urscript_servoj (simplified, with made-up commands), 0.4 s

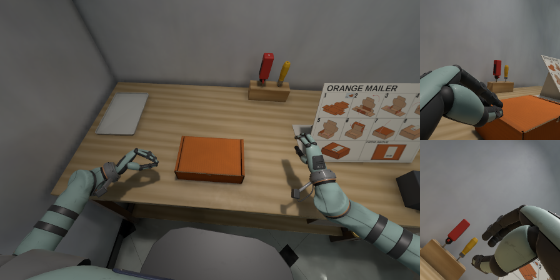R joints 14 57 -49 112 -66 -49 138, 479 -220 151, 83 23 -50, 49 13 86, 24, tips 13 21 104, 17 58 105, 4 57 105. L joints -14 35 0 105 140 -53 -32, 355 240 123, 15 -89 -44, -88 9 -48, 0, tips 12 -34 104, 18 -42 105, 3 -41 105. Torso joints 273. Base. Head 9 50. Camera 115 12 640, 56 10 -82, 15 -99 -1
right: servoj([0.2400, 0.9958, -0.8508, 1.9542, -1.1465, -0.8630, 2.4099])
right: rq_move(180)
right: set_thumb([0.013, 0.021, 0.104])
right: set_index([0.017, 0.058, 0.105])
right: set_middle([0.004, 0.057, 0.105])
left: servoj([-0.2515, 0.6129, 0.0087, 1.8341, 2.4381, -0.9271, -0.5536])
left: rq_move(255)
left: set_thumb([0.012, -0.034, 0.104])
left: set_index([0.018, -0.042, 0.105])
left: set_middle([0.003, -0.041, 0.105])
set_torso([0.273])
set_base([0.000, 0.000, 0.0000])
set_head([0.1526, 0.8678])

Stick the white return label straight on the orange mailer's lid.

right: servoj([0.2320, 1.0134, -0.8344, 1.9061, -1.2302, -0.8789, 2.5338])
right: rq_move(179)
right: set_thumb([0.012, 0.021, 0.104])
right: set_index([0.017, 0.057, 0.105])
left: servoj([-0.2516, 0.6132, 0.0087, 1.8354, 2.4375, -0.9262, -0.5531])
left: set_thumb([0.013, -0.037, 0.104])
left: set_index([0.017, -0.039, 0.104])
left: set_middle([0.003, -0.040, 0.104])
set_base([0.000, 0.000, 0.0004])
set_head([0.1552, 0.8656])
